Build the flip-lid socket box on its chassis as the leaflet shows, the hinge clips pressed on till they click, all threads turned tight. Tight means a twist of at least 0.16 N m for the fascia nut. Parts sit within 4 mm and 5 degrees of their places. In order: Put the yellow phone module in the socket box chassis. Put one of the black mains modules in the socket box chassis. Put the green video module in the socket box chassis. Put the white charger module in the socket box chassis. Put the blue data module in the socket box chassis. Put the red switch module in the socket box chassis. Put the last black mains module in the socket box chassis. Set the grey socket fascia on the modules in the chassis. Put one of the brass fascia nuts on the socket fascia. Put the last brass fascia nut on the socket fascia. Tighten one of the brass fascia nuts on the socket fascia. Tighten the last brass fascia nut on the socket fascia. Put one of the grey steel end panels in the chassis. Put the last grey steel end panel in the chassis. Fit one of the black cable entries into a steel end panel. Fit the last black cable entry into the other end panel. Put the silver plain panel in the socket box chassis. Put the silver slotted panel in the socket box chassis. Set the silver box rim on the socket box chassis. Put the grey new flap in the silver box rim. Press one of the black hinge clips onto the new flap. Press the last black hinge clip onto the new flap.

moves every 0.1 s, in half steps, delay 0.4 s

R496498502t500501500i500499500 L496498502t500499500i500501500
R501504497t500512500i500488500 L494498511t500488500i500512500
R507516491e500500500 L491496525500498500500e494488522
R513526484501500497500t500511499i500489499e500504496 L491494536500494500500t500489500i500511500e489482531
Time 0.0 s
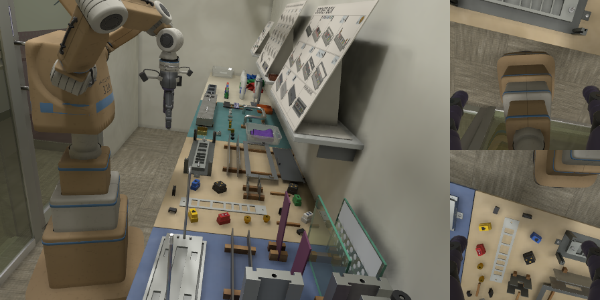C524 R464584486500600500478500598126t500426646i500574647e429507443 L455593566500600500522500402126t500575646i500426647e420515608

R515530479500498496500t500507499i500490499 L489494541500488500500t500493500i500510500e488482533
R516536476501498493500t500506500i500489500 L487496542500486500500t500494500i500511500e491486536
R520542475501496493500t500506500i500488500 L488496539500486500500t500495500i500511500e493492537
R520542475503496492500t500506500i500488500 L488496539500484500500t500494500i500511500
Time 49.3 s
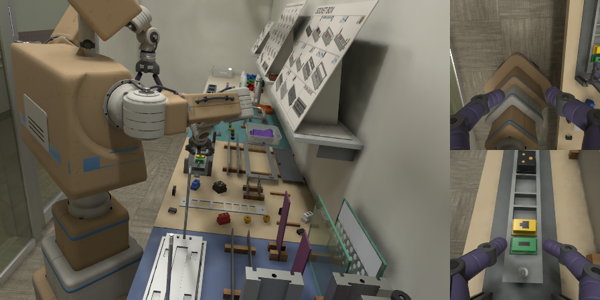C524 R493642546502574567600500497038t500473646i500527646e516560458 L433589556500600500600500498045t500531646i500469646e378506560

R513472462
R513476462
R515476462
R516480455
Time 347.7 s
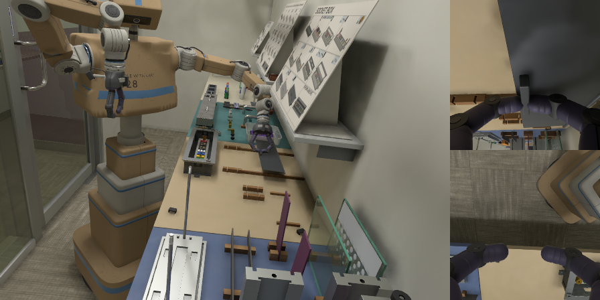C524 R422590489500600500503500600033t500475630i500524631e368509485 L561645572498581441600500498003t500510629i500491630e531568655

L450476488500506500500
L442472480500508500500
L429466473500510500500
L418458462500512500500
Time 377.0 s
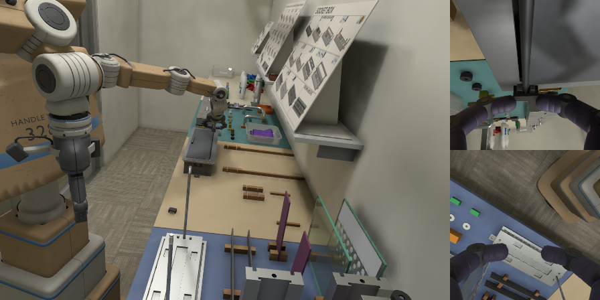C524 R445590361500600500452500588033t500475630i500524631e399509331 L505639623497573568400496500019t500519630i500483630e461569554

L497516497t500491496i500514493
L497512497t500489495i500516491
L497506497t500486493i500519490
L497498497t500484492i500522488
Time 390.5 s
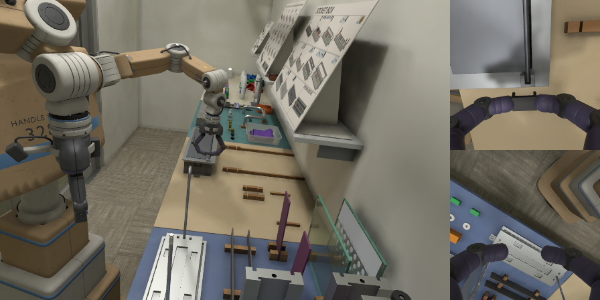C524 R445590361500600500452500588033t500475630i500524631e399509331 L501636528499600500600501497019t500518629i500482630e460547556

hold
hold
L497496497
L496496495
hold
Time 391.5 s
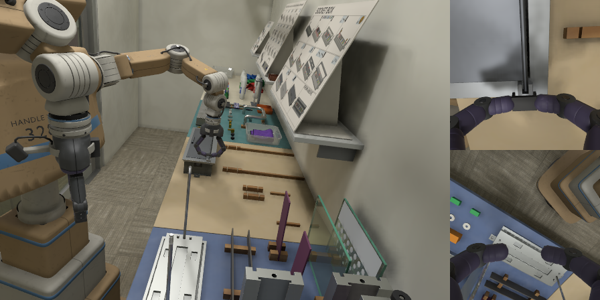C524 R445590361500600500452500588033t500475630i500524631e399509331 L502637530500600500600500497019t500518629i500482630e460548556

L498512501
hold
hold
L497496499
hold
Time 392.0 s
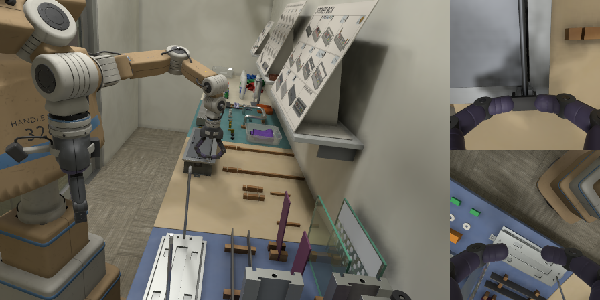C524 R445590361500600500452500588033t500475630i500524631e399509331 L502640530500600500600500497019t500518629i500482630e460549556

L497498499
L497504499
L497508499
L497512499
L497516499
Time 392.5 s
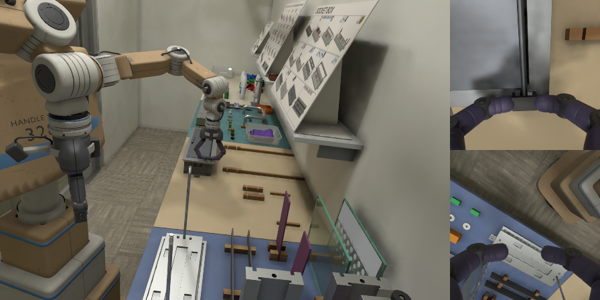C524 R445590361500600500452500588033t500475630i500524631e399509331 L502641530500600500600500497019t500518629i500482630e460550556

hold
hold
L497504499
L497498499
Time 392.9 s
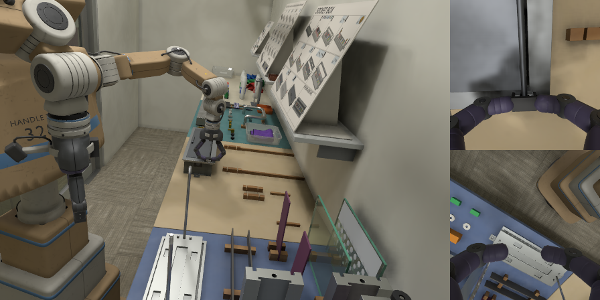C524 R445590361500600500452500588033t500475630i500524631e399509331 L502642530501600500600499497020t500518628i500481629e460550556

L497490499
L497486497
L497486497
hold
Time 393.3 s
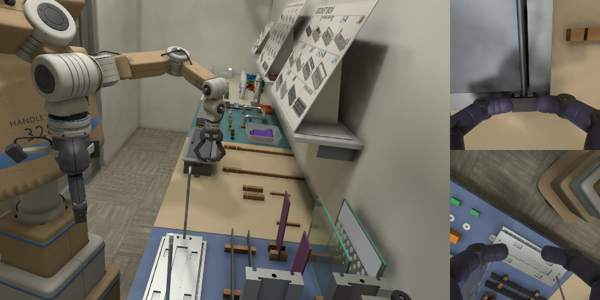C524 R445590361500600500452500588033t500475630i500524631e400509331 L502643530500600500600500497020t500518628i500481629e460550556

hold
hold
L497500499
L497504499t500490494i500518490
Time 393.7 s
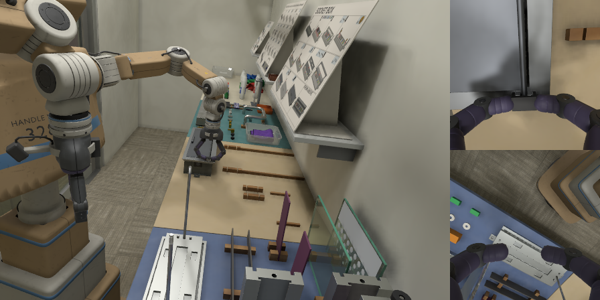C524 R445590361500600500452500588033t500475630i500524631e399509331 L502641530500600500600500497019t500517629i500481630e460550556

L497502499t500496498i500507497
Lt500501500i500499500
Lt500503500i500497500
Lt500505500i500495500
Lt500507501i500494500
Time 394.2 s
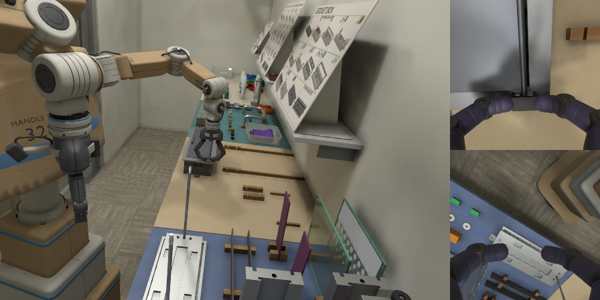C524 R445590361500600500452500588033t500475630i500524631e399509331 L502642530500600500600500497019t500517629i500481630e460550556

Li500496500
Lt500503500i500498500
L497494499
L497482499t500499500i500501500
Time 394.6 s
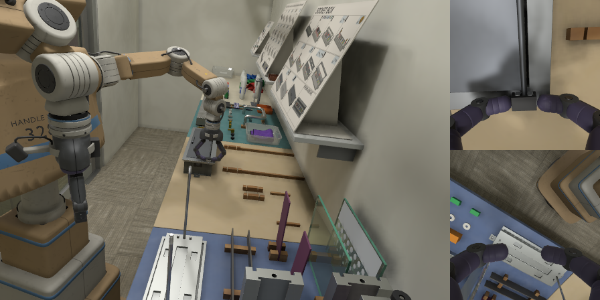C524 R445590361500600500452500588033t500475630i500524631e399509331 L502642530500600500600500497027t500521629i500478630e460550556

L493468499
L478454498
L461448501
L446452500
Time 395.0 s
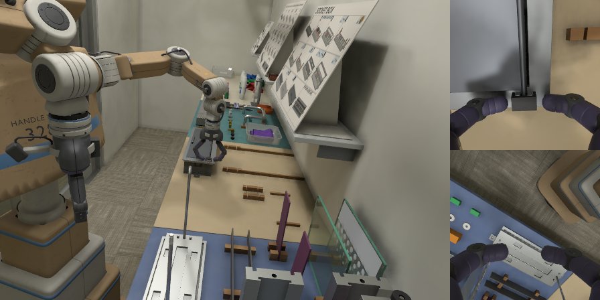C524 R445590361500600500452500588033t500475630i500524631e399509331 L502642530500600500600500497034t500526630i500475630e460550556

L438460501
L446470500e472490522
L461480501e483486511
L478488500
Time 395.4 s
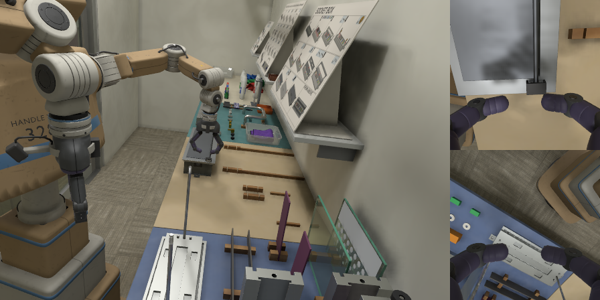C524 R445590361500600500452500588033t500475630i500524631e399509331 L497633530501600500600499497032t500525630i500476630e456548559

hold
hold
hold
L497496497
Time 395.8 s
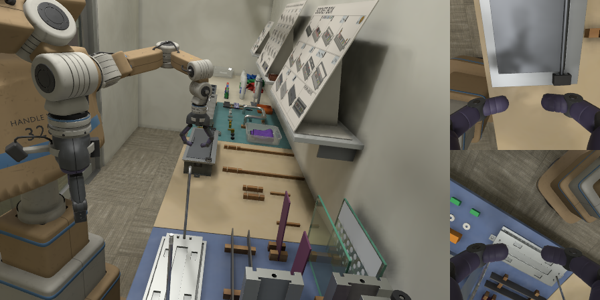C524 R445590361500600500452500588033t500475630i500524631e399509331 L488628531501600500600499497032t500525630i500476630e450546565

hold
hold
hold
hold
